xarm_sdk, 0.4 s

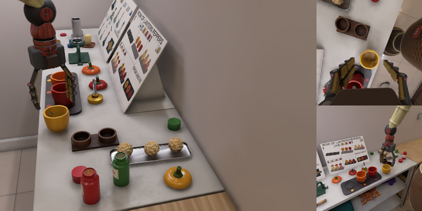R 378 191 112, 1 0 -100, -92 -39 -1, 94. Camera 478 -724 630, 22 83 -52, 97 -23 4
arm.set_servo_cartesian([378.2, 191.0, 112.5, -179.7, 0.0, -67.3])
arm.set_gripper_position(608)

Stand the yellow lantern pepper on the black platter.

arm.set_servo_cartesian([378.0, 191.0, 65.0, -180.1, 0.0, -67.3])
arm.set_gripper_position(549)
